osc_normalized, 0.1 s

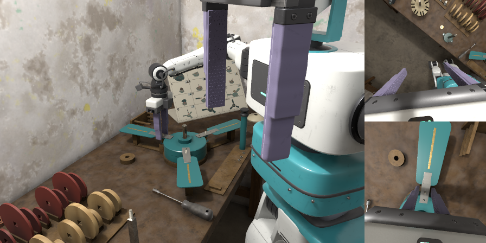R 281 -547 80, 0 0 -100, -70 -71 0, 40. L 362 251 493, 0 0 -100, 0 -100 0, 128. Base. Camera 509 522 626, -26 -87 -41, -95 30 -3

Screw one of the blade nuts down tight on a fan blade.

[0.000, 0.000, 0.018, 0.000, 0.000, 0.000, 0.37, 0.000, 0.000, 0.000, 0.000, 0.000, 0.000, -1.00, 0.000, 0.000, 0.000]
